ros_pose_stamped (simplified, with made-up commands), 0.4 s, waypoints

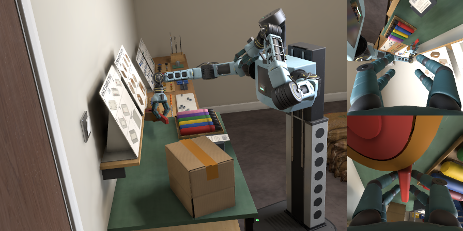R 542 -469 906, 17 38 -91, -98 -1 -19, 16, tips 18 -15 131, 19 18 130, -19 15 130, -19 -17 131. L 270 10 1273, 21 -71 -67, 96 28 0, 43, tips 19 30 131, 19 -29 131, -19 -30 131, -19 30 131. Base. Camera 1205 1582 1756, -32 -87 -37, -92 38 -11
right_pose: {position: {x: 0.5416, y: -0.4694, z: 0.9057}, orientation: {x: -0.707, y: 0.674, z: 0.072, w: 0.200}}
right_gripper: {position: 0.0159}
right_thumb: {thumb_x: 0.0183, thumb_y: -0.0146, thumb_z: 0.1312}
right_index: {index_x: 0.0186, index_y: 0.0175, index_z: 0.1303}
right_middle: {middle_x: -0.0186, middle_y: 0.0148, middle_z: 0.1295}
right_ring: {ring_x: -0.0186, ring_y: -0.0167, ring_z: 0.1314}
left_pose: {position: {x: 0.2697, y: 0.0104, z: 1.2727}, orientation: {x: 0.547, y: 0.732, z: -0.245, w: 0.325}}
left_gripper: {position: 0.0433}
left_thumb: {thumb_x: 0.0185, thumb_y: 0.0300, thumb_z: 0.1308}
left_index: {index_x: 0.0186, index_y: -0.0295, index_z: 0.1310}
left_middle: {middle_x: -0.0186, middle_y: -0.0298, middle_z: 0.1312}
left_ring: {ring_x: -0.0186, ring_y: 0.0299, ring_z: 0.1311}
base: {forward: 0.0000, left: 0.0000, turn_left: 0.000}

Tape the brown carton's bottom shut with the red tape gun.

right_pose: {position: {x: 0.5417, y: -0.4679, z: 0.9077}, orientation: {x: -0.709, y: 0.674, z: 0.067, w: 0.197}}
right_gripper: {position: 0.0006}
right_thumb: {thumb_x: 0.0183, thumb_y: 0.0052, thumb_z: 0.1214}
right_index: {index_x: 0.0196, index_y: -0.0125, index_z: 0.1143}
right_middle: {middle_x: -0.0176, middle_y: -0.0152, middle_z: 0.1125}
right_ring: {ring_x: -0.0176, ring_y: 0.0161, ring_z: 0.1125}
left_pose: {position: {x: 0.2699, y: 0.0133, z: 1.2727}, orientation: {x: 0.546, y: 0.731, z: -0.246, w: 0.326}}
left_gripper: {position: 0.0434}
left_thumb: {thumb_x: 0.0185, thumb_y: 0.0295, thumb_z: 0.1310}
left_index: {index_x: 0.0186, index_y: -0.0298, index_z: 0.1310}
left_middle: {middle_x: -0.0186, middle_y: -0.0296, middle_z: 0.1313}
left_ring: {ring_x: -0.0186, ring_y: 0.0297, ring_z: 0.1312}
base: {forward: 0.0002, left: 0.0008, turn_left: 0.000}
